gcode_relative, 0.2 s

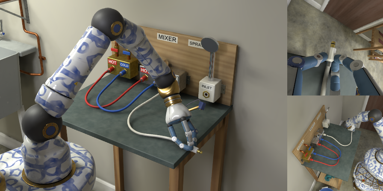R 448 -246 14, -26 -62 -74, -96 12 25, 8, tips 0 -26 145, 7 0 147, -3 1 146. Base. Camera -477 -827 763, 68 57 -46, 64 -77 -1

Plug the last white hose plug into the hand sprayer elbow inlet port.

G91 G1 X0.4 Y0.0 Z1.9 A0.0 B0.0 C0.0 S29.4
